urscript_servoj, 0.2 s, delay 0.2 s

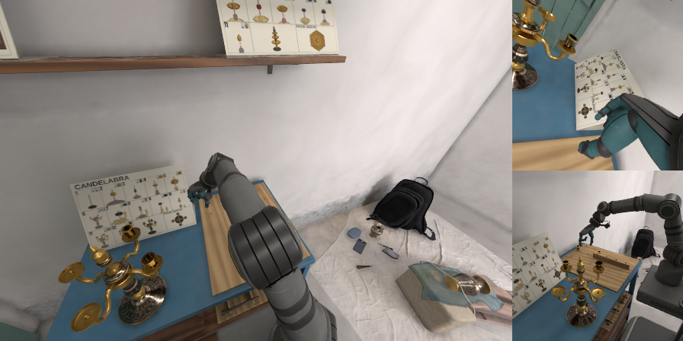R joints -53 19 -51 95 51 53 -66, 509 165 233, 0 1 -100, 65 76 0, 28, tips 13 11 105, 12 67 106, 5 36 62. Torso joints 458. Base. Camera 21 128 706, 76 -29 -59, -36 -93 0
servoj([-0.9266, 0.3296, -0.8832, 1.6619, 0.8843, 0.9269, -1.1584])
rq_move(167)
set_thumb([0.013, 0.011, 0.105])
set_index([0.012, 0.067, 0.106])
set_middle([0.005, 0.036, 0.062])
set_torso([0.458])
set_base([0.000, 0.000, 0.0000])

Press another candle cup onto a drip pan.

servoj([-0.7285, 0.4074, -0.9104, 1.7928, 1.0633, 0.8331, -1.3353])
